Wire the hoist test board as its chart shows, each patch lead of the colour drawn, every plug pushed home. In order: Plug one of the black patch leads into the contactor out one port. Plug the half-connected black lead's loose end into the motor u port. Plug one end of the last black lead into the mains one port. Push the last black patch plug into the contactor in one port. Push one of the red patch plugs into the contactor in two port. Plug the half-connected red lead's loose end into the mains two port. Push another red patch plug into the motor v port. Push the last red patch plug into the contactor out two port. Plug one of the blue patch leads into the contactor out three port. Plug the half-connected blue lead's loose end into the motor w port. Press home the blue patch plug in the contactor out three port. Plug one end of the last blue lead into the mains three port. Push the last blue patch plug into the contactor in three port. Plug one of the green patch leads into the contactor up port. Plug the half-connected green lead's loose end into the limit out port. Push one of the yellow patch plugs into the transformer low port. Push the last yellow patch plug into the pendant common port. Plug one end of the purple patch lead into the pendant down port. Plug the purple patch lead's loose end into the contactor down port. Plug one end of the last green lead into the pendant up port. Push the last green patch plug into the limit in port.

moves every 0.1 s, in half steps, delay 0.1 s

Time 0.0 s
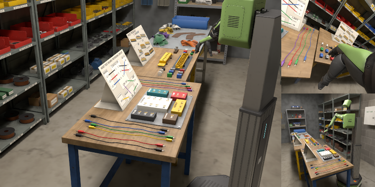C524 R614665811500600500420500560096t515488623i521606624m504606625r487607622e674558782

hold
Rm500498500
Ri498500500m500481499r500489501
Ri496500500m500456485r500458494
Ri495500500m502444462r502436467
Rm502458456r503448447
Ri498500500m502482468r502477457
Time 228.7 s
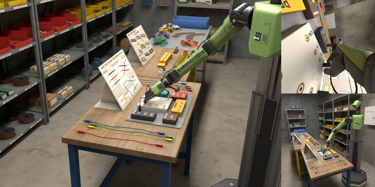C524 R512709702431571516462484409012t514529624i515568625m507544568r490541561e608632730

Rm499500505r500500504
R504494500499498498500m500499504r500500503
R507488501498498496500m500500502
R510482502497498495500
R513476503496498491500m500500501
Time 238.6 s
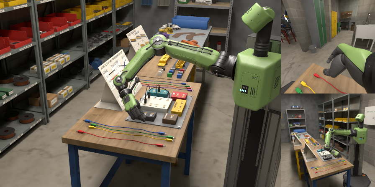C524 R507690602561578484489488401013t515527624i515567625m506543574r490541566e527618667

R500546498e500546500
R498546500e500546500
R500548500e500546500
R500550498e500546500
R500546498e500546500
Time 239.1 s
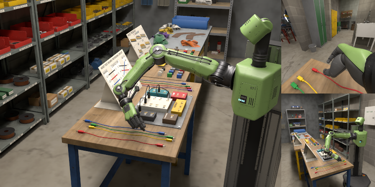C524 R508703602561578484489488401013t515527624i515567625m506543574r490541566e527630667

R500538498e500544500
R500530498e500538500
R500524500e500526500
R500514500e500516500
hold
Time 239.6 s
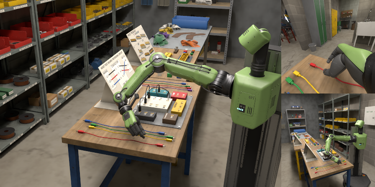C524 R507711602561577484489488401013t515527624i515567625m506543574r490541566e527639667

hold
hold
hold
R502500500
R502498500502500498500
R502498500502502498500
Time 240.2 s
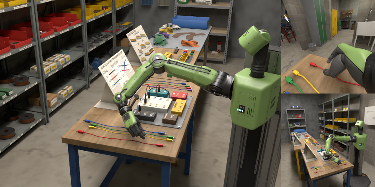C524 R507711602562577484489489401013t515527624i515567625m506543574r490541566e527639667

R502498500501502496500
R504500499501502496500
R504500499501502496500
R504500499501502496500
R504500499501502496500
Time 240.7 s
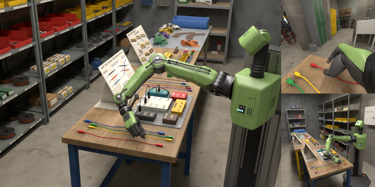C524 R508711602564575484487490401013t515527624i515567625m506543574r490541566e527639667

R504498499501502496500
R504496497503502495500
R504490497503502493500
R503484495500502492500
R503478495500504490500
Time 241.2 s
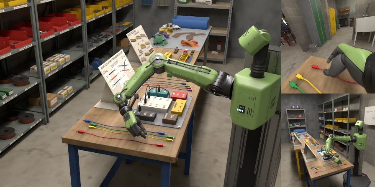C524 R509709601568572484484493401013t515527624i515567625m506543574r490541566e527639668

R503474495500504490500
R503468493500502488500
R505468493501502487500
R507476493502504489500
R509488494502504489500
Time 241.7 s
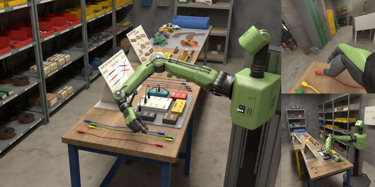C524 R510701599574565482481495402013t515527624i515567625m506543574r490541566e527638668

R511506496502504491500
R513520495503504495500
R515530495502504498500
R515534495502504500500
R512530498502504500500
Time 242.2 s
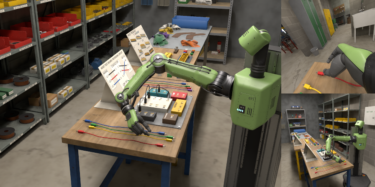C524 R514706598576562481477498403013t515527624i515567625m506543574r490541566e528640669

R510522498
R504514499502502502500
hold
hold
hold
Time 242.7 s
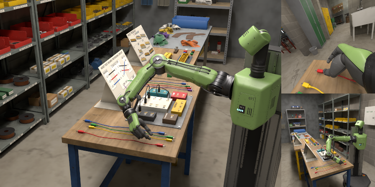C524 R515709598576562480476499403013t515527624i515567625m506543574r490541566e527641670

hold
R504502499
R508504498500500498500
R512506498
R512506498500500498500
R512506498500500498500
R512506498500500498500
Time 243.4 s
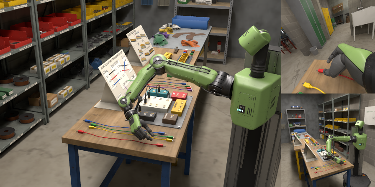C524 R517711597577561480476499403013t515527624i515567625m506543574r490541566e528642670

R514508497500500498500
R516510497500500498500
R516510497499502496500
R516508497
R514508497
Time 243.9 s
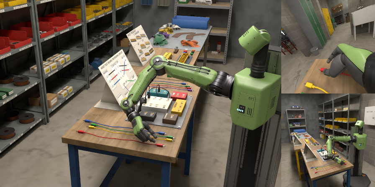C524 R521713596578559479475499403013t515527624i515567625m506543574r490541566e528643671

R514510497
R514510497500500498500
R512508498
R510508498500502500500
R507510496
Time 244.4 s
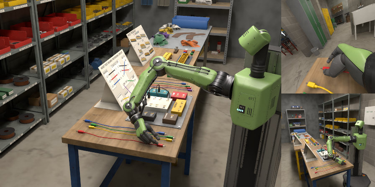C524 R524715596578558479474499403013t515527624i515567625m506543574r490541566e528645672

R507508496
R506508499502500502500
R504508499
R504508499500500502500
R504508499501500504500
